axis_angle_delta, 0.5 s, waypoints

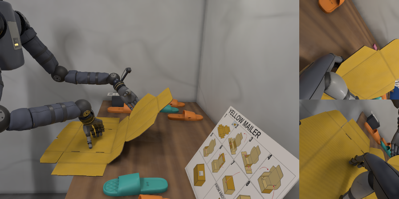R 433 -109 15, 17 -1 -99, 20 98 2, 96, tips 15 -12 123, 21 102 125, 4 106 126, -13 107 122, -28 104 102. L 641 38 152, -2 -99 -13, -75 -7 66, 96, tips 15 12 123, 20 -99 126, 4 -106 126, -13 -107 122, -28 -105 102. Base. Camera 437 -1201 529, 22 94 -28, 98 -22 4

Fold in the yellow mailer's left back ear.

right position: -0.2 -0.4 -0.9; rotation: -0.87 0.49 0.00 1.5; gripper: 8.4; thumb: 0.2 0.5 0.2; index: 0.1 -0.9 0.2; middle: 0.1 -0.7 0.0
left position: 4.0 2.0 -3.2; rotation: -0.04 0.79 0.61 18.2; thumb: 0.0 0.0 0.0; index: 0.1 -0.6 -0.1; middle: 0.0 0.0 0.0; ring: 0.0 0.0 0.0; little: 0.0 0.0 0.1
base: 0.0 0.0 0.0
